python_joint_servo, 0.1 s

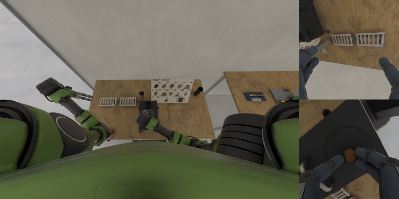R joints -59 -13 112 -35 -97 -96, 277 9 242, -8 4 -100, -87 49 9, 20, tips 0 -19 145, 12 19 147, -12 19 146. L joints 46 8 118 0 -103 -145, 402 478 408, 13 -39 -91, 25 90 -35, 113, tips 0 66 146, 12 -64 147, -12 -64 147. Torso joints 738. Base. Head 0 66. Camera 92 2 1070, 41 0 -91, 0 -100 0
right.servo_j([-1.037, -0.225, 1.952, -0.617, -1.690, -1.682])
right.gripper.move(0.020)
right.move_thumb(0.000, -0.019, 0.145)
right.move_index(0.012, 0.019, 0.147)
right.move_middle(-0.012, 0.019, 0.146)
left.servo_j([0.798, 0.147, 2.058, -0.004, -1.806, -2.524])
left.gripper.move(0.113)
left.move_thumb(0.000, 0.066, 0.146)
left.move_index(0.012, -0.064, 0.147)
left.move_middle(-0.012, -0.064, 0.147)
torso.move(0.738)
base.move(0.000, 0.000, 0.000)
head.move(0.001, 1.149)

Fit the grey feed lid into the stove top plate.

right.servo_j([-1.036, -0.219, 2.018, -0.623, -1.749, -1.725])
right.gripper.move(0.040)
right.move_thumb(0.000, -0.029, 0.145)
right.move_index(0.012, 0.029, 0.147)
right.move_middle(-0.012, 0.028, 0.146)
left.move_thumb(0.000, 0.066, 0.145)
